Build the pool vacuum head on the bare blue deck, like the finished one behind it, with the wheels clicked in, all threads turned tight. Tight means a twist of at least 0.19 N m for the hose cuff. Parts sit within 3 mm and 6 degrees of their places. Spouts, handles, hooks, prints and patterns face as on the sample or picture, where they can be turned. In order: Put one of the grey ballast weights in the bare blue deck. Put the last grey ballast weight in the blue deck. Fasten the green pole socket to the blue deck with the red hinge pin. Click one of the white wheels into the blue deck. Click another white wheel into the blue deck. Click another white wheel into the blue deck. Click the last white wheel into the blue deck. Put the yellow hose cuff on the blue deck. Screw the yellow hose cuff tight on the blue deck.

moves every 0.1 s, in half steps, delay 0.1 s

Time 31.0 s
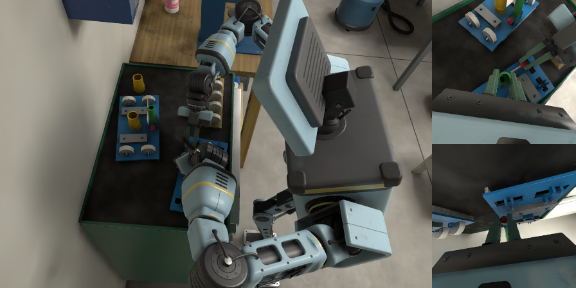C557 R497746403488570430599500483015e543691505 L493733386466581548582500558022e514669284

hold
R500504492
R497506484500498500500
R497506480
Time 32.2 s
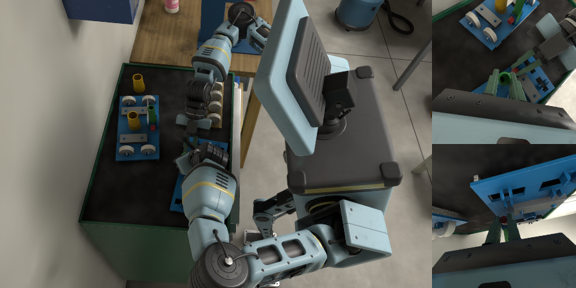C557 R496747395489571430599500484015e537690500 L493733385466581548581500558022e514669284

hold
R497500486 L500506504
R495500476
R495500470e479490479 L500506506
R495500470e479490477
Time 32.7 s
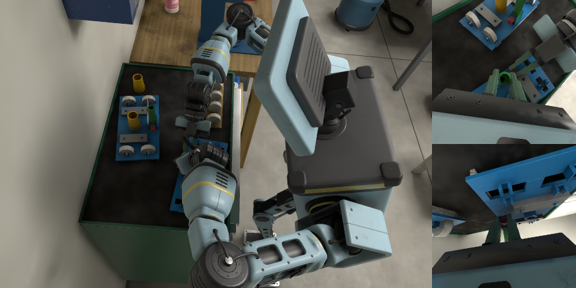C557 R496747392489571430599500484015e535690498 L493733385466581548582500558022e514669284

R497500472e481492479
R497500474 L500506508
R497500482498498500500
hold
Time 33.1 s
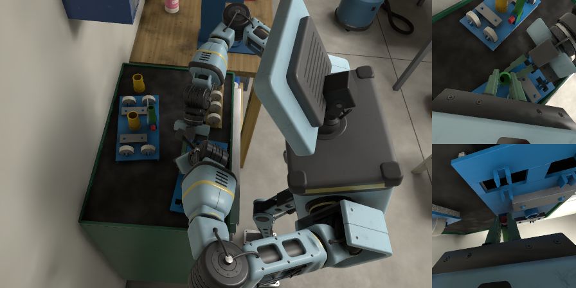C557 R495747389489571431599500484015e532688495 L493733385466582546581501558022e514669285

hold
R500500494 L502504504502500500500
R502500500500500500518 L502502502500500500522
L502500500
